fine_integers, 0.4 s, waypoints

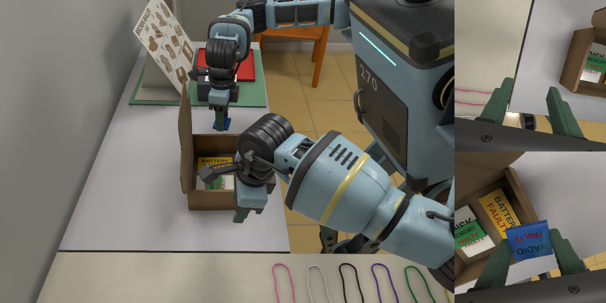R 497 -98 134, 0 0 -100, -37 -93 0, 49. L 520 250 181, 14 -19 -97, -15 -98 17, 44. Base. Camera 623 680 733, -13 -73 -67, -98 17 1
49655,-9824,13369,-30863,5857,43,4910,51986,25005,18099,29457,-1977,2350,4421,0,0,0

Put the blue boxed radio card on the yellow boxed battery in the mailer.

52579,-4949,10977,-31265,2554,-44,4673,51980,24986,18105,29454,-1980,2349,4421,-7,0,-1
